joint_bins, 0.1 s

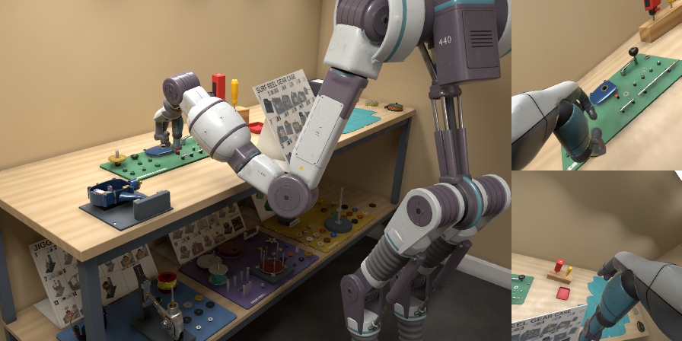R joints 120 21 -63 112 70 -114 81, 597 68 566, 0 0 -100, 100 0 0, 119, tips 21 -14 152, 30 130 154, 6 130 155. L joints 20 17 40 117 26 -91 -14, 513 583 69, 0 1 -100, -97 -24 0, 10, tips 24 -35 133, 26 -77 136, 9 -54 92. Torso joints 499. Base. Camera -923 989 584, 83 -42 -37, -44 -90 3

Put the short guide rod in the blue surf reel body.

128 128 128 128 128 128 128 255 128 128 128 128 128 128 128 128 128 130 127 122 127 127 129 128 19 128 127 128 128 127 129 128 128 129 128 128 128 128
